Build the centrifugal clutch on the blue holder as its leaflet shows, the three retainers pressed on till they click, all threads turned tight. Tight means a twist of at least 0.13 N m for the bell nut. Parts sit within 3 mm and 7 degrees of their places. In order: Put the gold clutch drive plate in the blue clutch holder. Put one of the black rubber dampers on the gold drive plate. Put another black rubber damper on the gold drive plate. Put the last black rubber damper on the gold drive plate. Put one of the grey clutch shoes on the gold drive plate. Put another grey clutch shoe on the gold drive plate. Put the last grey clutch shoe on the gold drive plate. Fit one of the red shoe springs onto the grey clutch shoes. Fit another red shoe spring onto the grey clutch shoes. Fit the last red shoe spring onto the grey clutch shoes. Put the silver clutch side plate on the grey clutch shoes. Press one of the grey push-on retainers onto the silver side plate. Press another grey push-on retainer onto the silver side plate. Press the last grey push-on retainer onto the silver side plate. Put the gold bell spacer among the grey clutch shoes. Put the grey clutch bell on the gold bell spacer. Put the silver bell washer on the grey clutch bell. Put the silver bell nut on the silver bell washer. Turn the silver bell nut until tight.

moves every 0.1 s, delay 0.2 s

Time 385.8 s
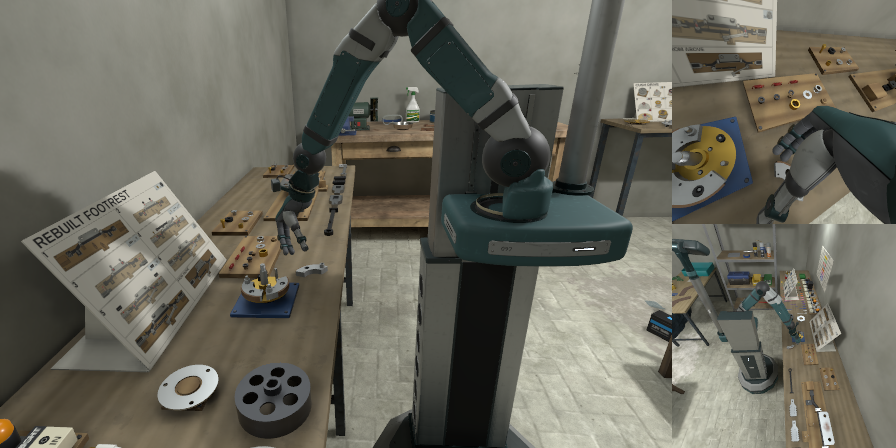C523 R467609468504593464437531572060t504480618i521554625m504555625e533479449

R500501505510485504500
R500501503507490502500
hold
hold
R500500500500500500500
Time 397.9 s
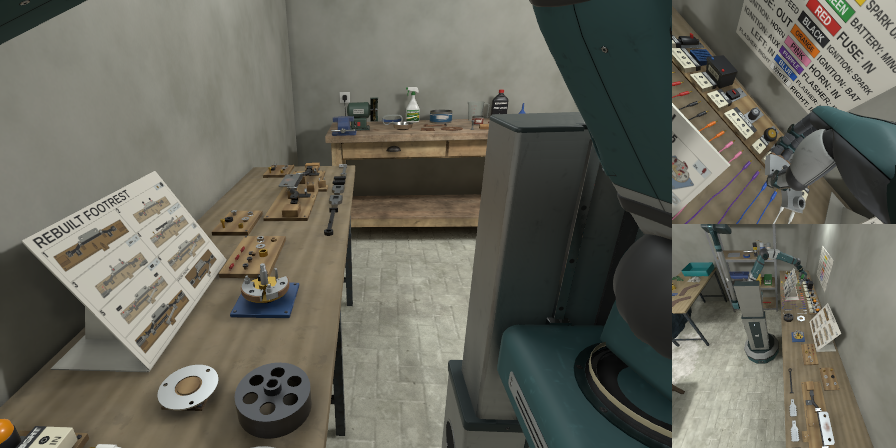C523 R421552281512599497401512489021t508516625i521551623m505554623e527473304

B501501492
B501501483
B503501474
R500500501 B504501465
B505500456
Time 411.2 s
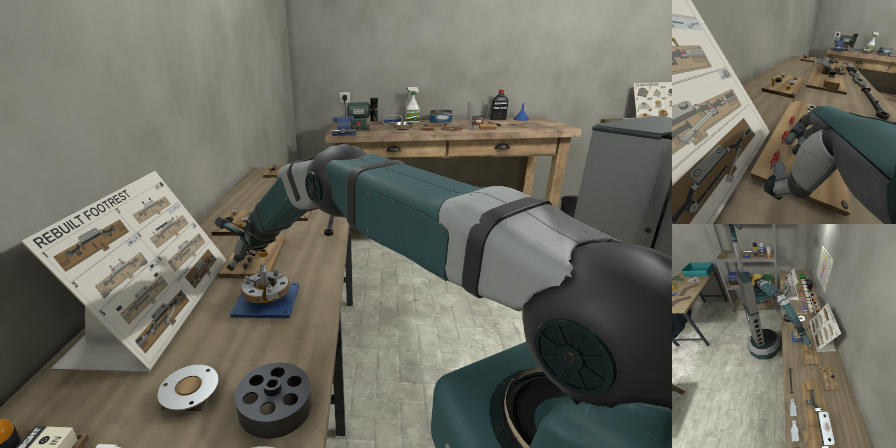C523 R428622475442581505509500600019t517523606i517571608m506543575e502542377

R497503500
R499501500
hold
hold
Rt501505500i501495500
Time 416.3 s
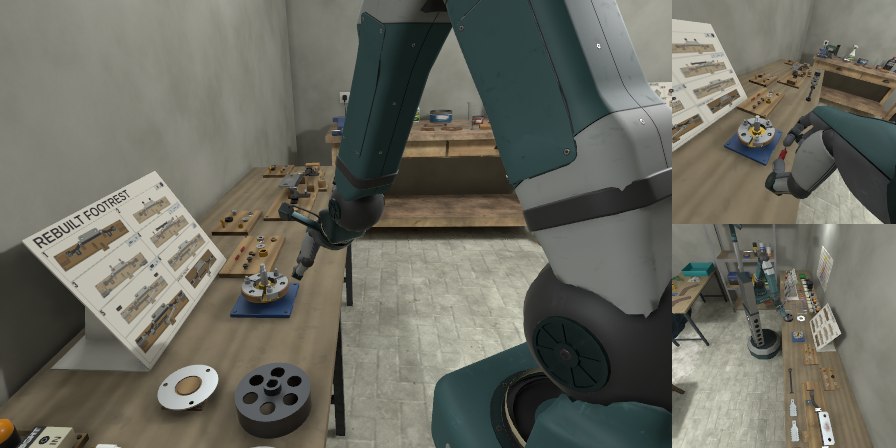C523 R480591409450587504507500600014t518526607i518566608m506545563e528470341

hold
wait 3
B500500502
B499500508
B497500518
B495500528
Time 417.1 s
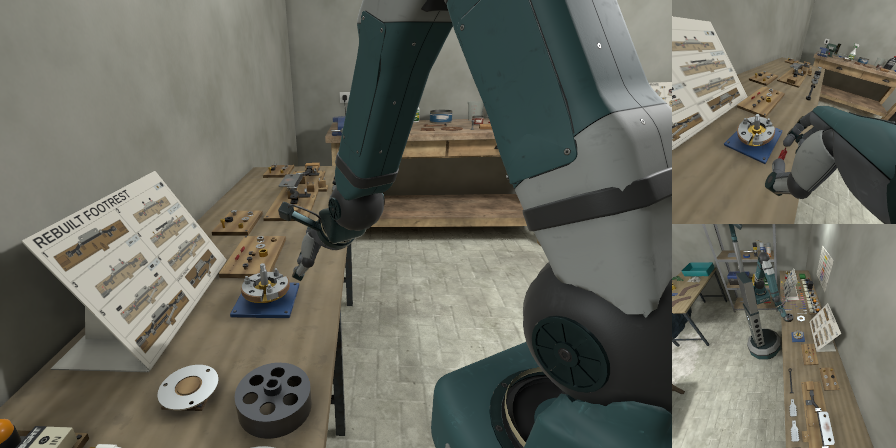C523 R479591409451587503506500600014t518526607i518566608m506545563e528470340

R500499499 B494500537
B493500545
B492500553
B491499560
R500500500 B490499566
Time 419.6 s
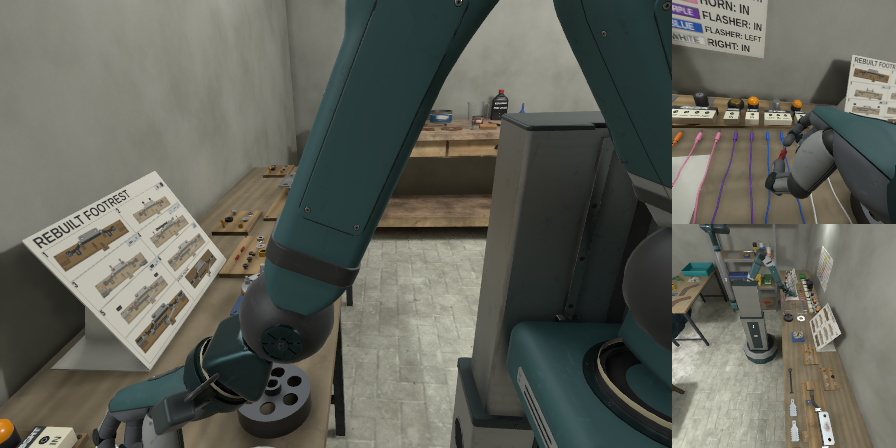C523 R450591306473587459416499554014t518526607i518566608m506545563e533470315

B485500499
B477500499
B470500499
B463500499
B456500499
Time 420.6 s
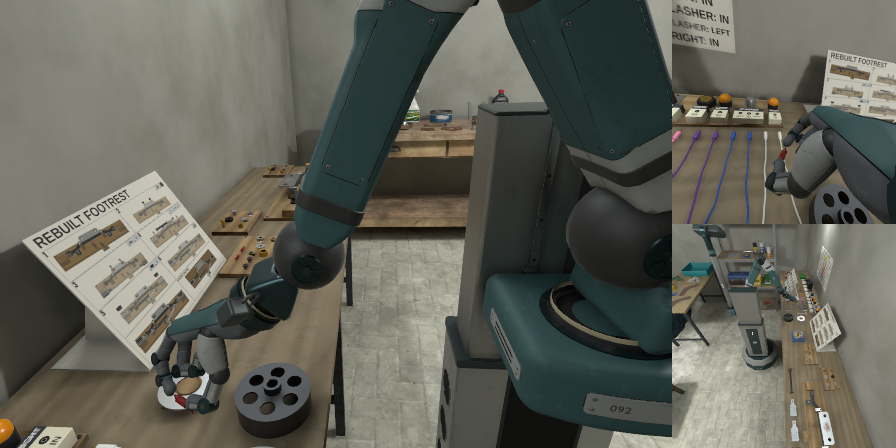C523 R453591339473587459416499554014t518526607i518566608m506545563e537470352

B431500500
B429500500
B427500500
B427500499
B428500499
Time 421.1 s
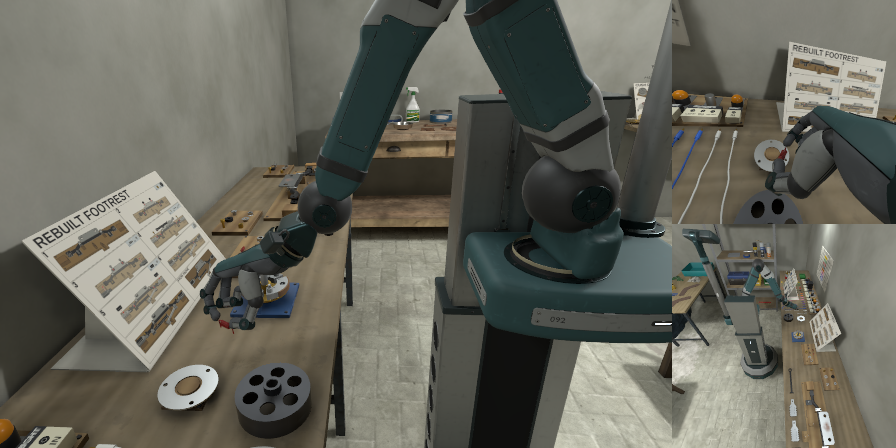C523 R456591376473587459416499554014t518526607i518566608m506545563e540470389

B430500500
B431500500
B434500500
B437500499
B441500499
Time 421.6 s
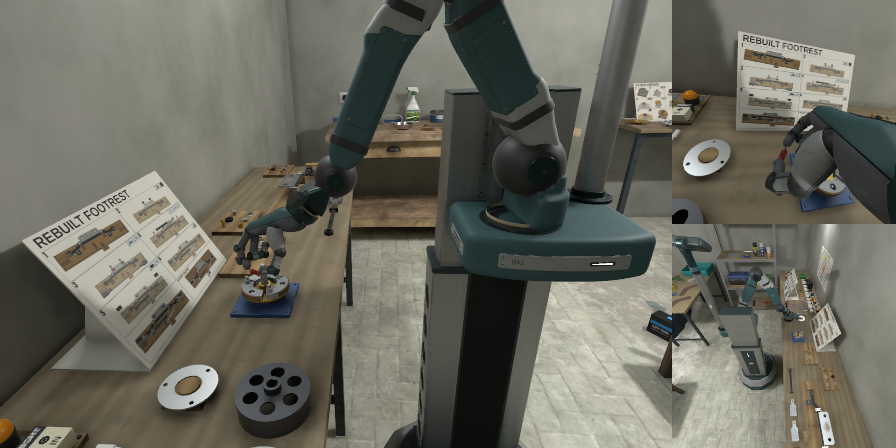C523 R460591411473587459416499554014t518526607i518566608m506545563e543470420

B447500500
B452500500
B458500500
B464500500
B471500500
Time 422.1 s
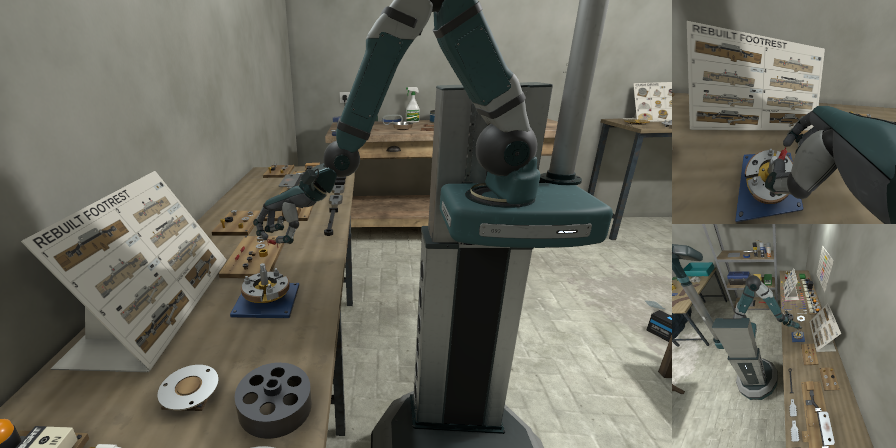C523 R463591444473587459416499555014t518526607i518566608m506545563e546470454

B478500500
B486500500
B493500500
hold
hold
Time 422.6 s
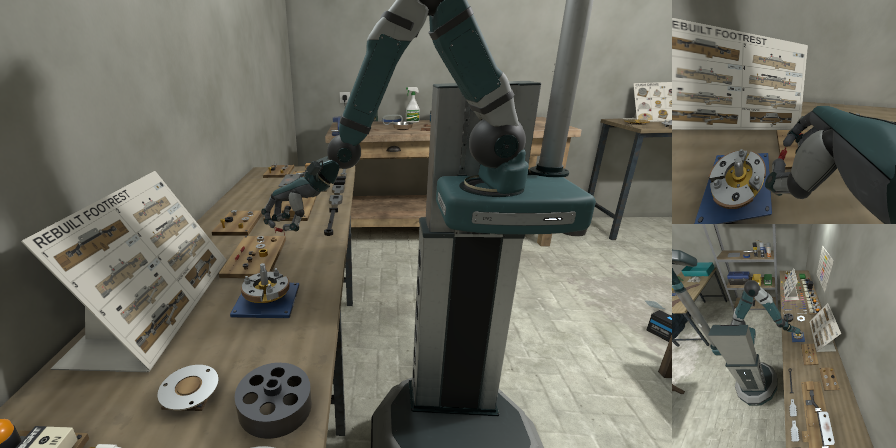C523 R464591457473587459416499555014t518526607i518566608m506545563e547470465

hold
hold
R497500492498500502500
R494502484496500503500
R493511480495500504500
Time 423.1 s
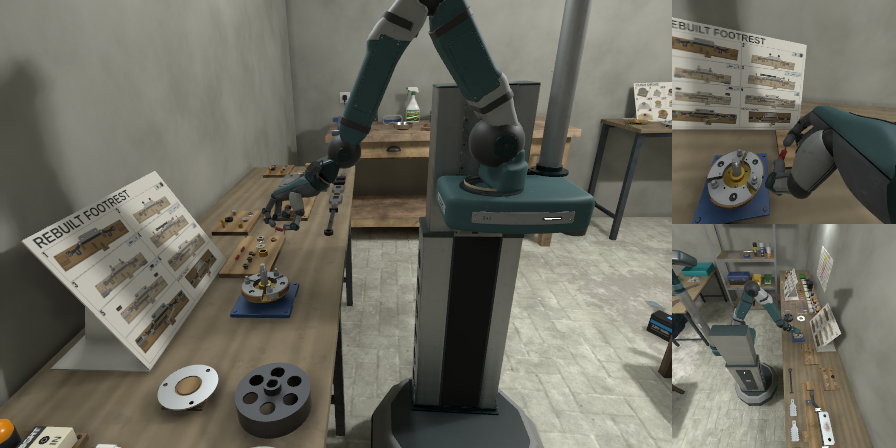C523 R464591456472587459416499555014t518526607i518566608m506545563e547470464

R493520481495500504500
R495528485496500503500
R497532489497500502500
R498530493498500501500
R498525495498501501500
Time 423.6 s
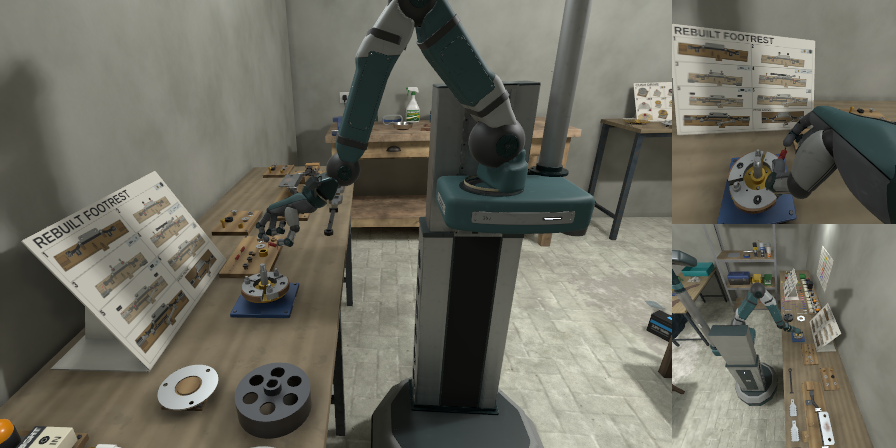C523 R461600447467582452416499555014t518526607i518566608m506545563e534479461

R499519497
R500515498499500501500
R500508499
hold
hold
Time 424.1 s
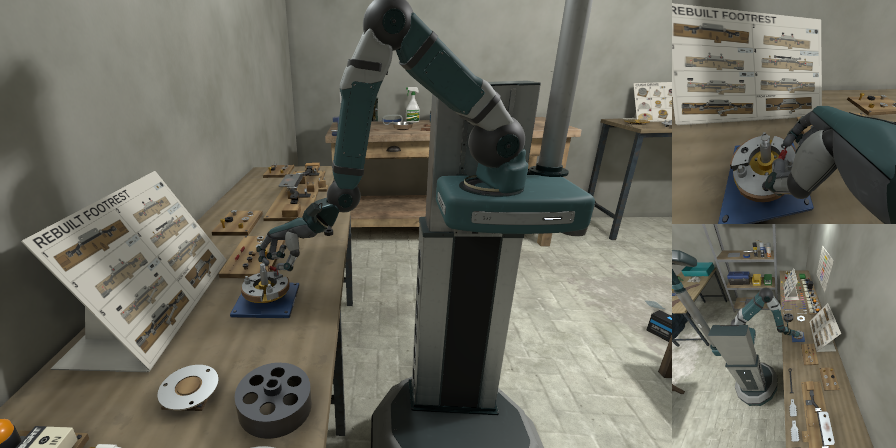C523 R460611445466580450417499555014t518526607i518566608m506545563e526487459

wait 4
R500500500500500501500
R500500500500500502500
R501500500500500503500
R501500500500500503500
R500500500500500503500
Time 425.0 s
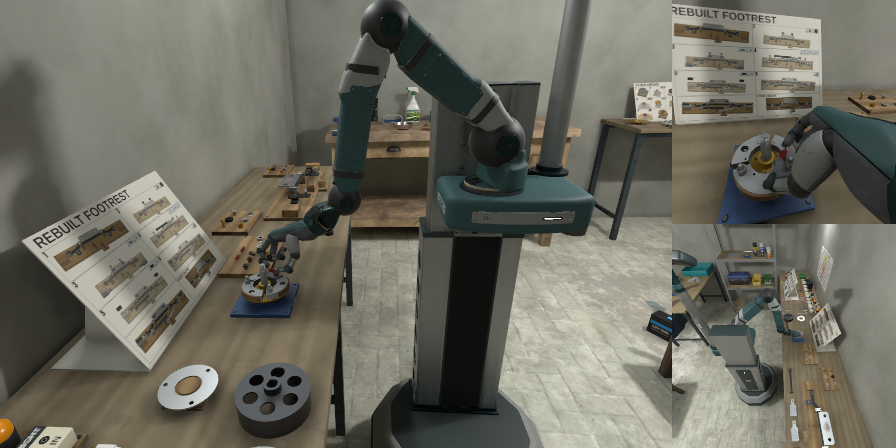C523 R460611445464579450417497555014t518526607i518566608m506545563e525487459

R501500500500500503500
R501500500500500503500
R501501500500500503500
R501501500500500503500
R501500500500500503500
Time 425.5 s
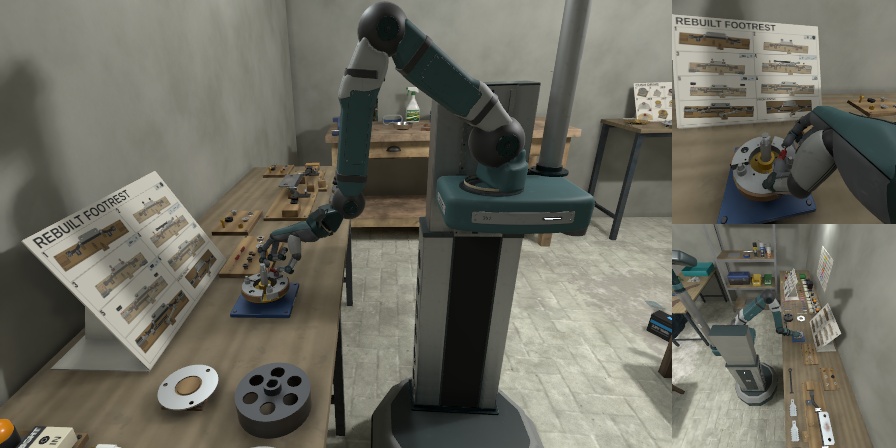C523 R460611445460577450417493555014t518526607i518566608m506545563e524489459

R500500500500500503500t499505498
R500500500500500503500
R500500500499500503500
R501501500499500503500
hold
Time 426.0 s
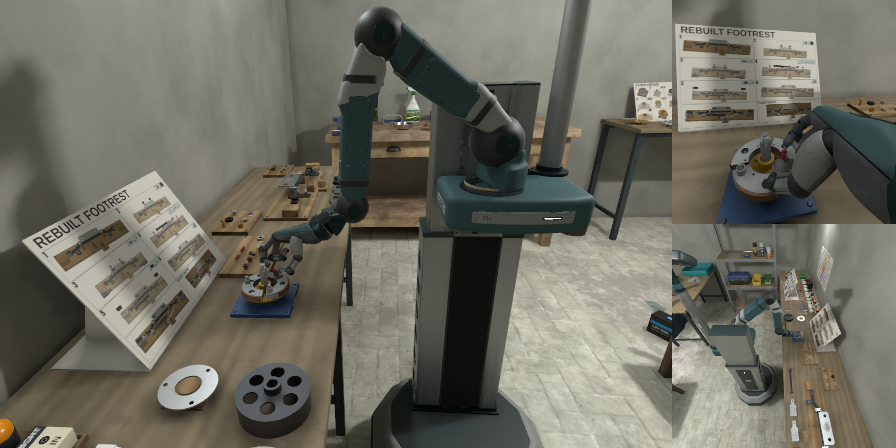C523 R460611445456574450417488555014t517526607i518567608m506545563e522491459

R500502499
R500502500
R500502500
hold
hold
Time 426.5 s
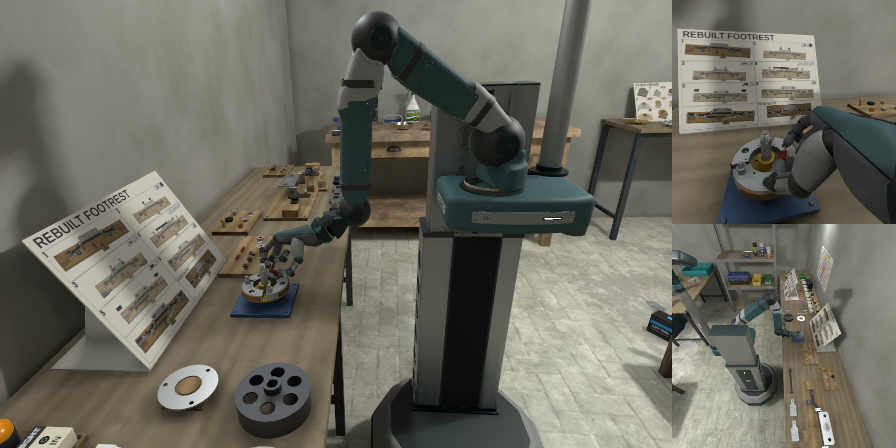C523 R460612445454573449418487555014t517526607i518567608m506545563e521492459

hold
R500501500
R500502500
hold
hold
hold
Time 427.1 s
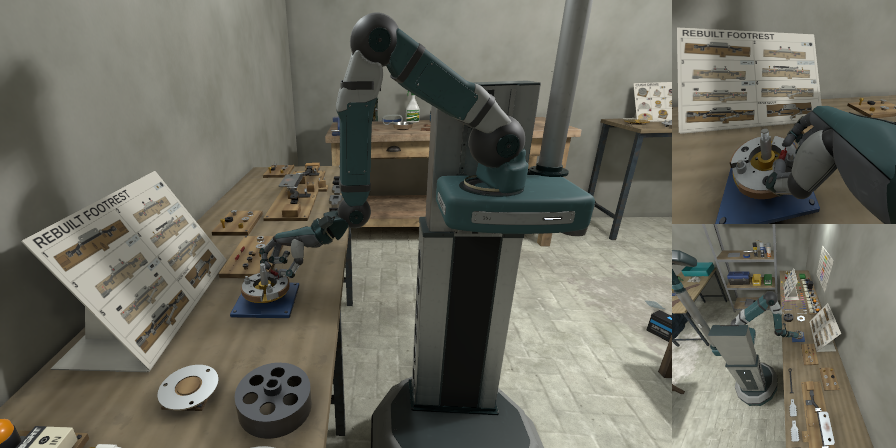C523 R460613445454573449418487555014t517526607i518567608m506545563e520493459

hold
R500501500
hold
hold
hold
hold
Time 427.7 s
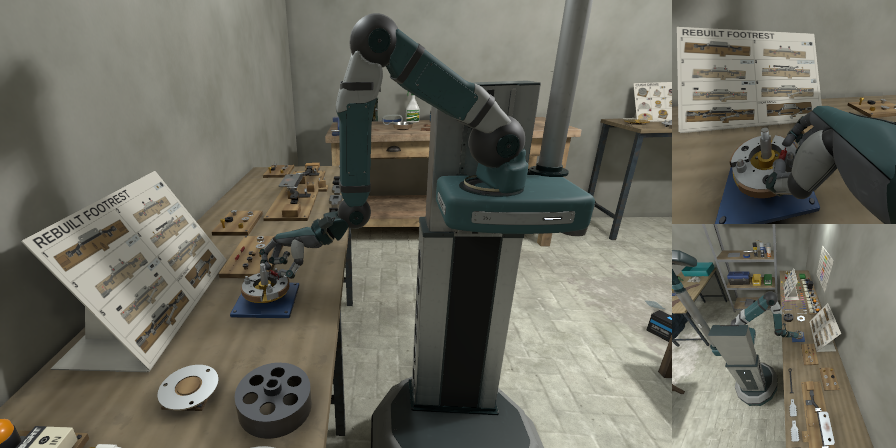C523 R460613445454573449418487555014t517526607i518567608m506545563e520493459

R500501500
hold
hold
hold
hold
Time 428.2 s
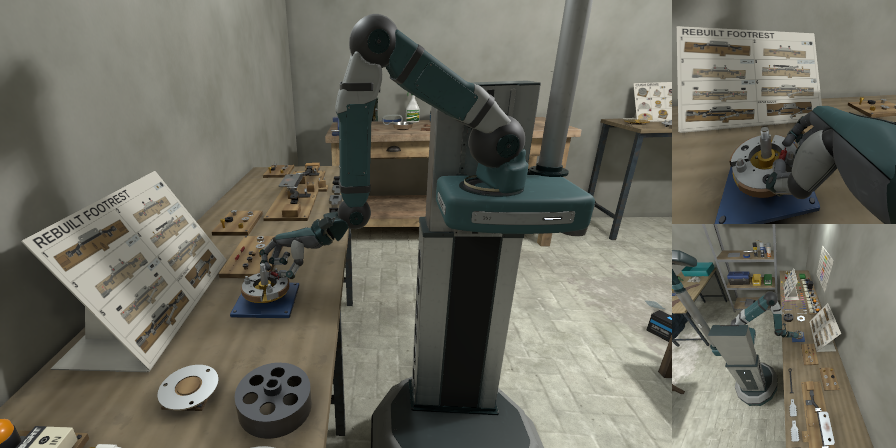C523 R460613445454573449418487555014t517526607i518567608m506545563e520494459

R500500501501500501500
R500500501501500502500
R500500500500500503500
R500499500500500503500
R500499500500500503500
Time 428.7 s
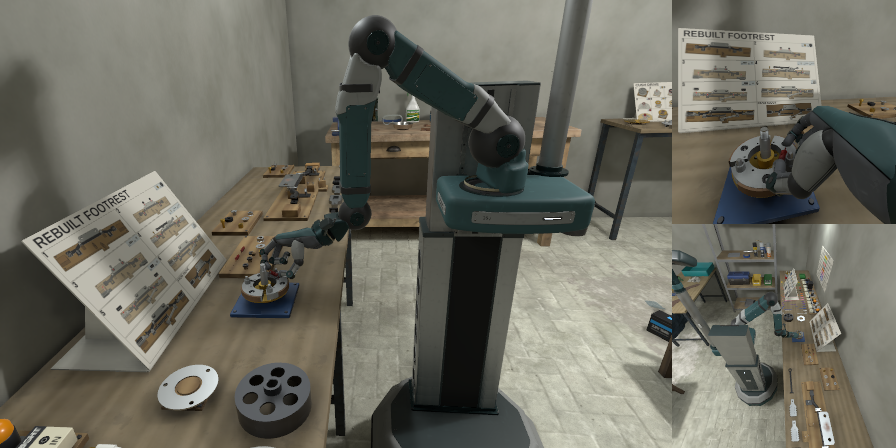C523 R460613445453572450418484555014t517526607i518567608m506545563e519495459

R500500501500500502500
hold
R500500500500500499500
R500500500500500497500
R499500500500500497500
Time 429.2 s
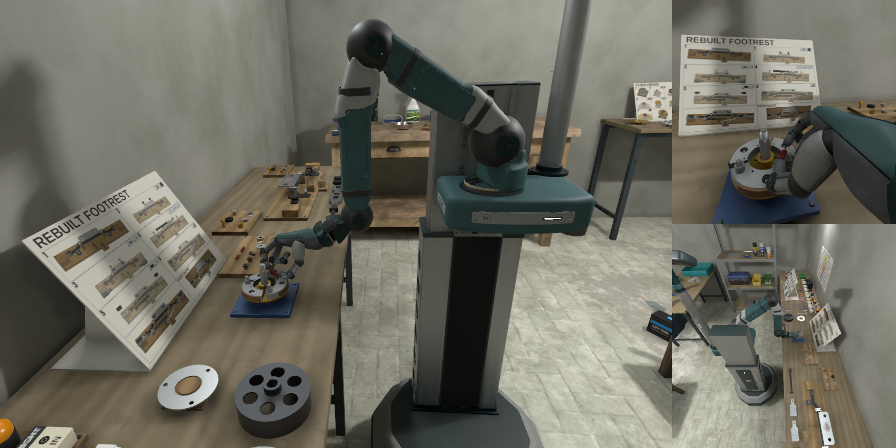C523 R460613445451571450418482555014t517526607i518567608m506545563e519495459

R499500500500500498500
R500500500500500498500
hold
R500499500
hold
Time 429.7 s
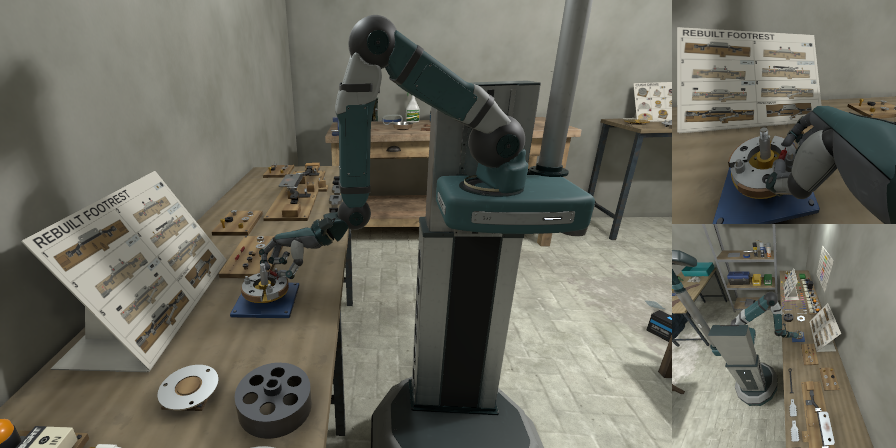C523 R460613445454573450418486555014t517526607i518567608m506545563e520494459

hold
hold
R500500500500500498500
R500500500500500497500
R500500500500500497500
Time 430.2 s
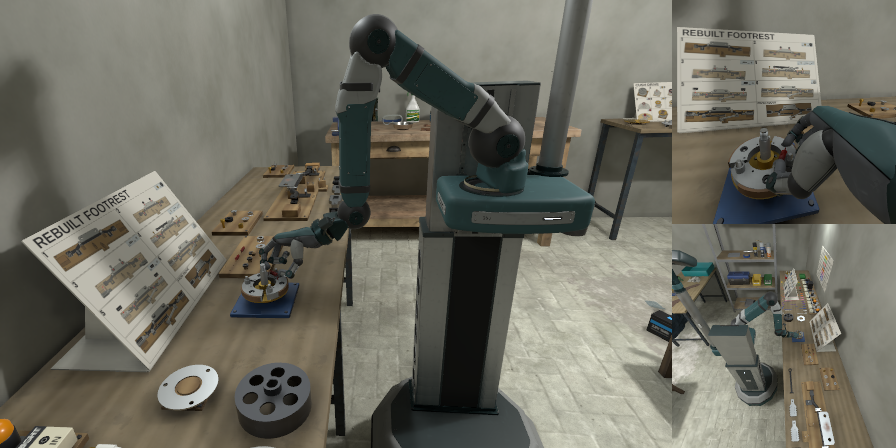C523 R460613445455574450417487555014t517526607i518567608m506545563e520493459

R499500500500500497500
R499500500500500497500
R500500500500500496500
R500500500500500496500
R499500500500500497500
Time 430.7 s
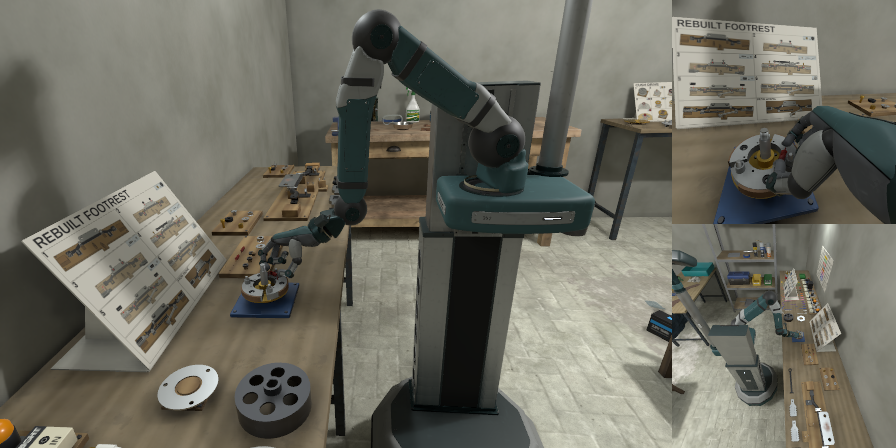C523 R460614445459576450417492555014t517526607i518567608m506545563e522491459

hold
hold
hold
R500500500500500499500
R500500500500500497500t501505497
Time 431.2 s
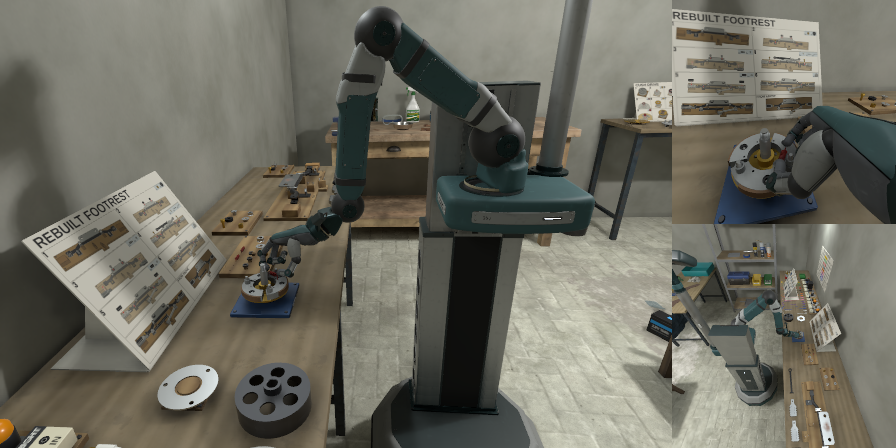C523 R460614445461577450417494555014t517526607i518567608m506545563e523490459

R499500500500500497500
R499501500500500497500
hold
hold
hold
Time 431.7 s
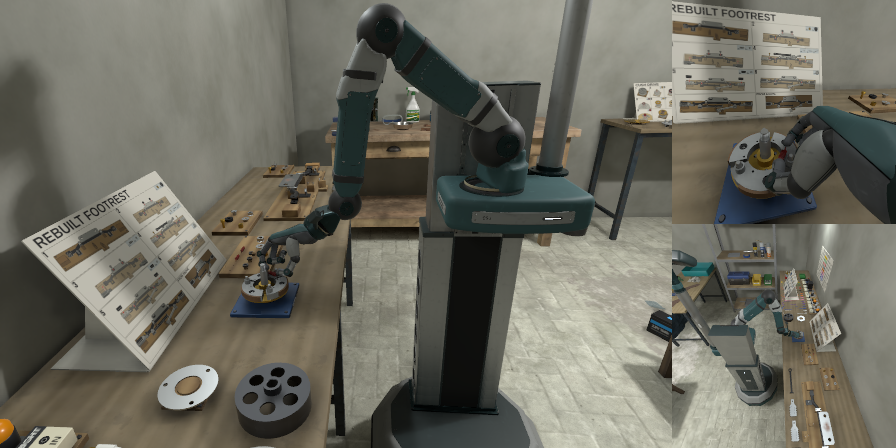C523 R459614445464579450417497555014t518526607i518567608m506545563e524489459

R500501500500500499500
R500501500500500497500
R499501500500500497500
R499501500500500497500
hold
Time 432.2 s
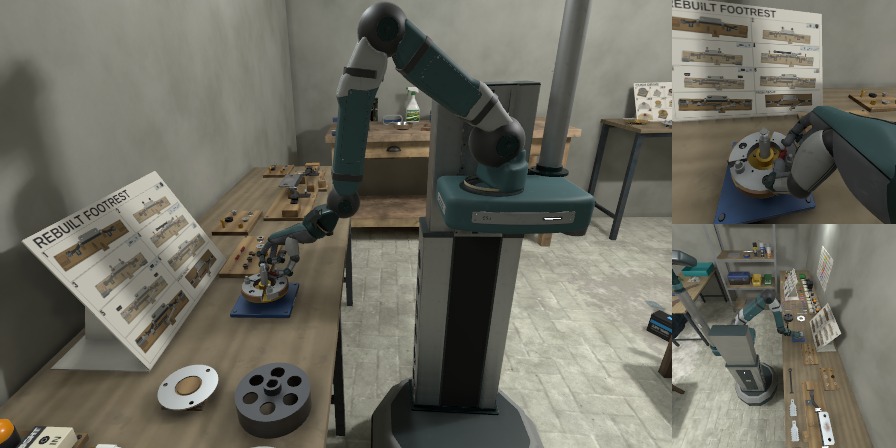C523 R459614445467580450417500555014t518526607i518567608m506545563e524488460

hold
hold
R500500499
R500498499
R500497499
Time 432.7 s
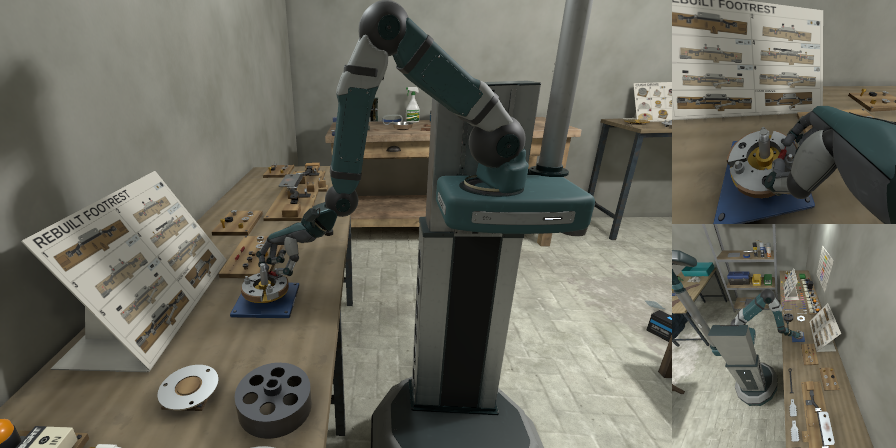C523 R459614445468581451417501555014t518526607i518567608m506545563e525488460

R500496500
hold
hold
hold
hold
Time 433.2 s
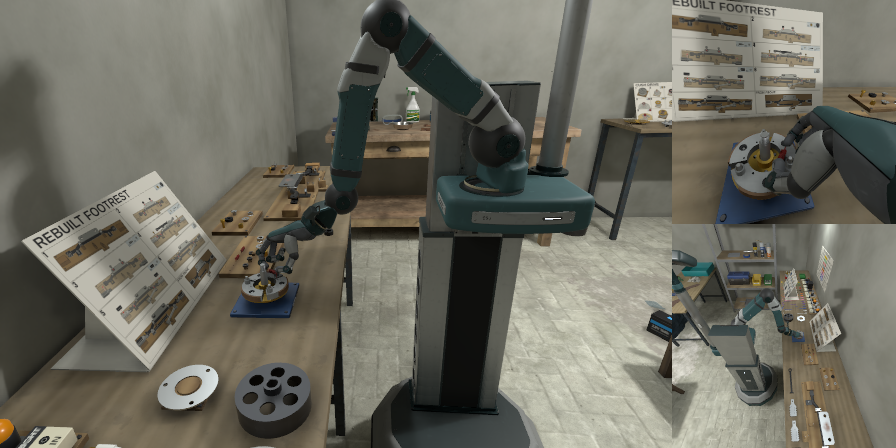C523 R459612445468581450417501555014t518526606i518567608m506545563e526487460

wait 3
R500500500499501501500
R500500500498501502500
R501500500498501503500
R501500500498502503500
R500500500498502503500
R500500500498501502500
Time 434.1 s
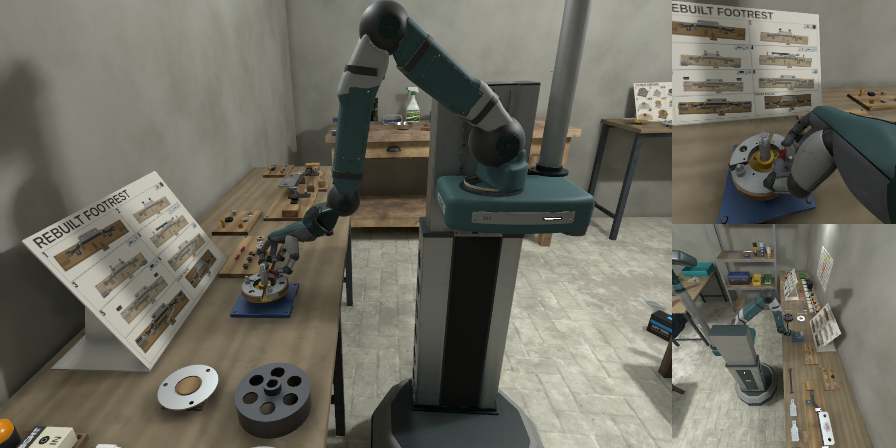C523 R459612445464578449418500557014t518526606i518567608m506545563e525488460

R500501500499501501500
R500502500
R500502500
hold
hold
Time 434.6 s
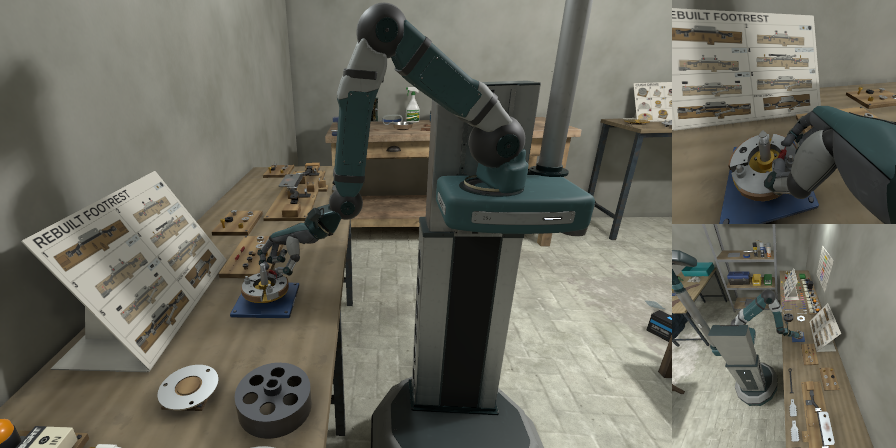C523 R459613445462576448419499558014t518526606i518567608m506545563e524489460

hold
R500501500
hold
R500501499
hold
R500500500
hold
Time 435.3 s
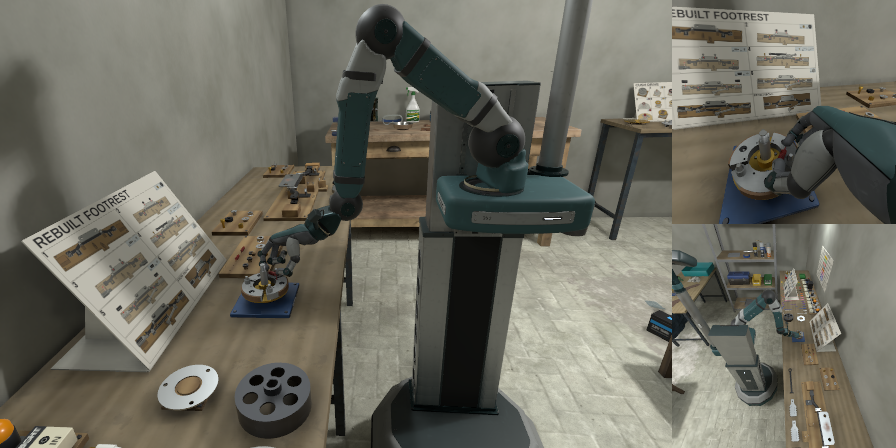C523 R459613445462576448419499558014t518526606i518567608m506545563e523490459

hold
hold
hold
R500501500
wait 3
Rt499504498
hold
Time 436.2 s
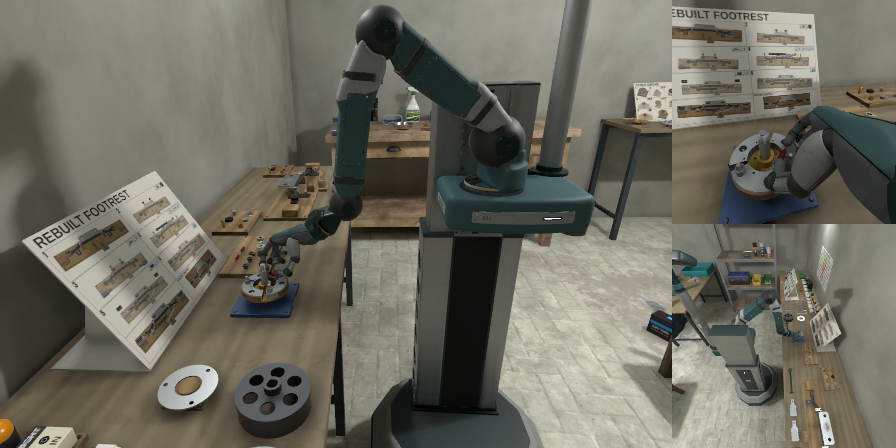C523 R459614445462576448419499558014t518526606i518567608m506545563e523490460

hold
R500501499
hold
hold
hold
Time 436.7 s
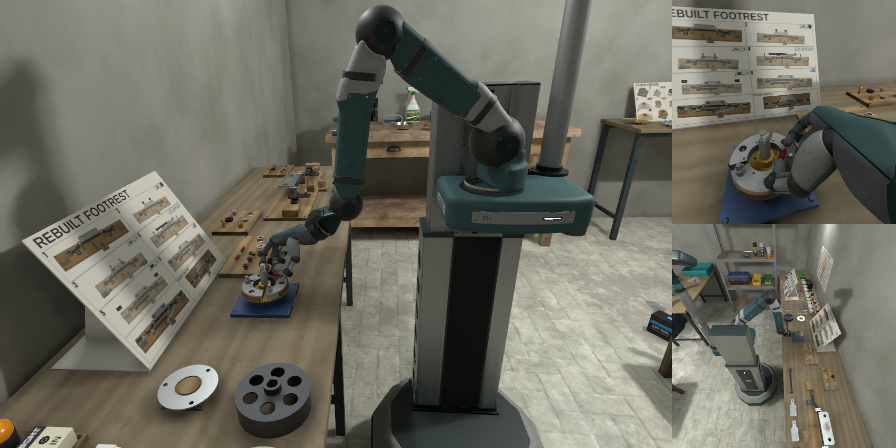C523 R459614445462576448419499558014t518526606i518567608m506545563e523490459

R500500500
R500498500
R500497500
R500495500
R500492500
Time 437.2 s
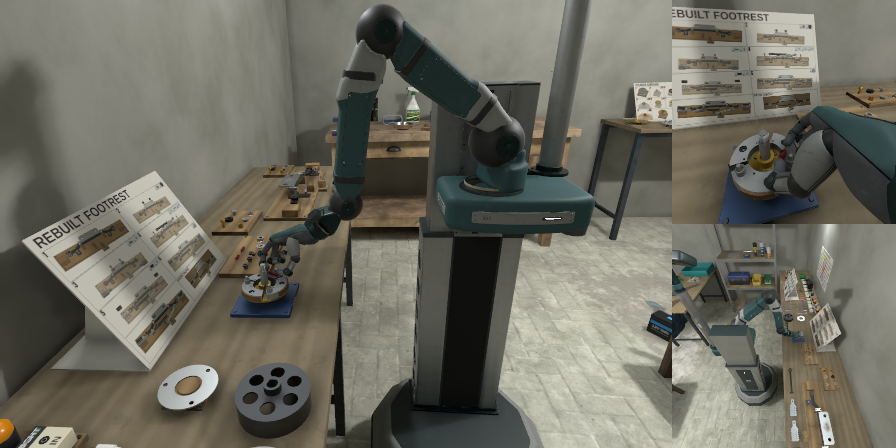C523 R459613445462576448419499558014t517526606i518567608m506545563e524489460

R500488499
R500485499
R500483500
R500482500
R500484500
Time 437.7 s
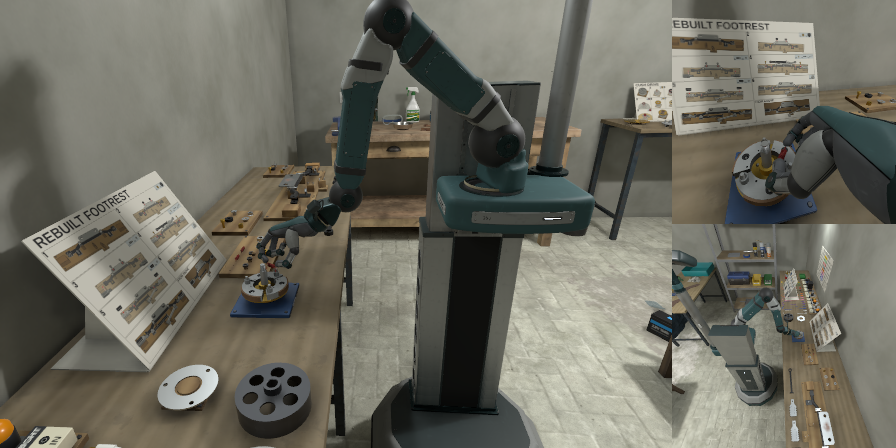C523 R459607445462576448419499558014t517526606i518567608m506545563e527485460

R500491500
hold
hold
R500500499
hold
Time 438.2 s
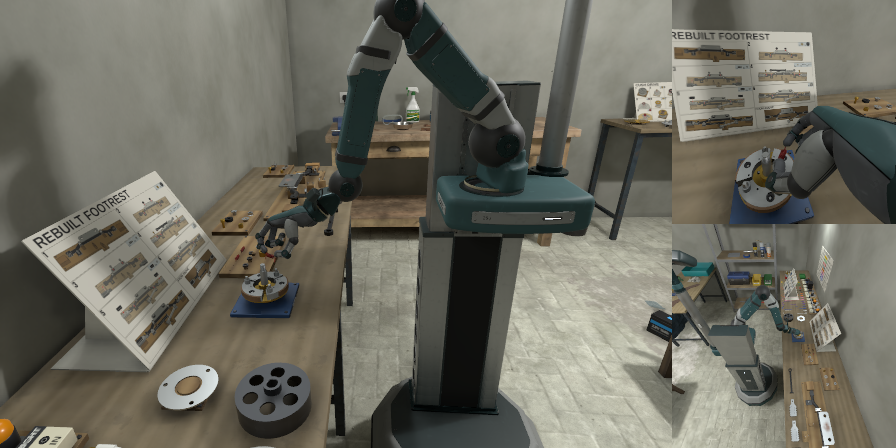C523 R459602445462576448419499558014t517526606i518567608m506545563e532481460

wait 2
R499495498498501502500
R498489496496502503500
R497487494495502503500
R497487494495502503500
R497489495496501503500
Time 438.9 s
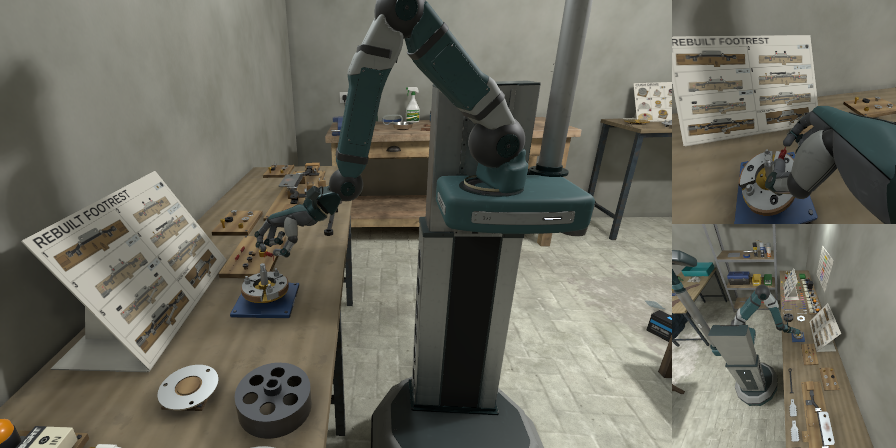C523 R459599444459573446420499560014t517526606i518567608m506545563e534479460

R498492496497501502500
R499495498
hold
hold
hold
